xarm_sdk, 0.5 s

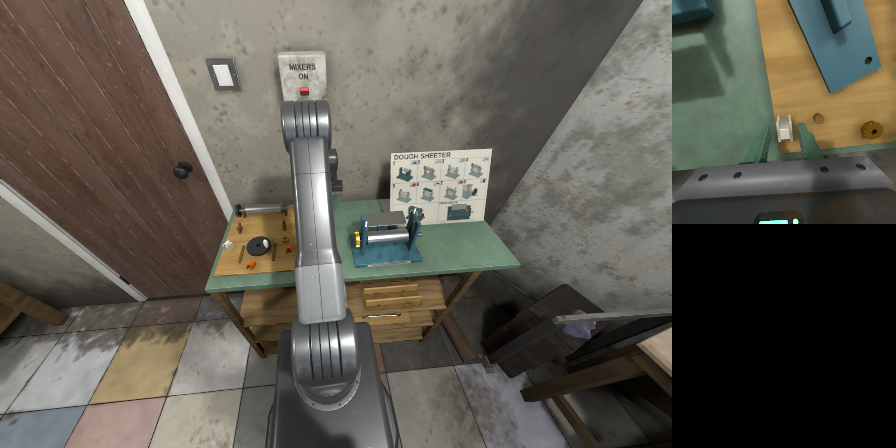R 676 -49 47, 0 0 -100, 5 100 0, 38. Base. Head -5 44. Camera -86 -8 684, 71 -7 -70, -9 -100 0
arm.set_servo_cartesian([675.7, -49.4, 47.3, -179.8, 0.2, 177.4])
arm.set_gripper_position(292)
base.move(0.0, 0.0, 0.0)
head.move(-5.3, 44.4)

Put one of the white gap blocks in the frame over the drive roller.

arm.set_servo_cartesian([675.7, -49.3, 51.5, -179.8, 0.3, 177.4])
arm.set_gripper_position(0)
